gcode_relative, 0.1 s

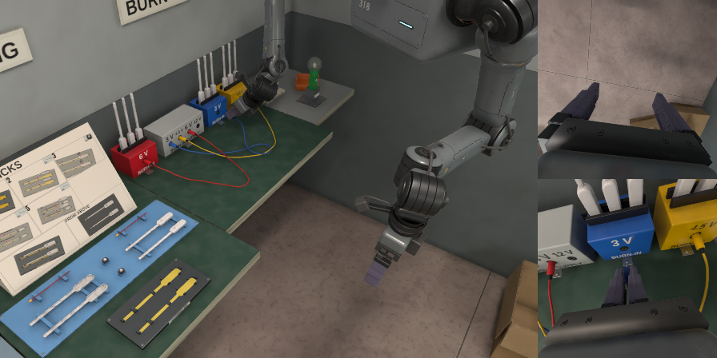R 198 -583 857, 31 -63 -71, -90 -45 0, 11. L 260 299 987, 9 -13 -99, -89 -46 -2, 94. Base. Camera 778 722 1719, -38 -67 -63, -88 48 2

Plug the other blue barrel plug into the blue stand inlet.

T1 G91 G1 X3.5 Y-6.5 Z-1.1 A0.0 B0.0 C0.0 S0.0
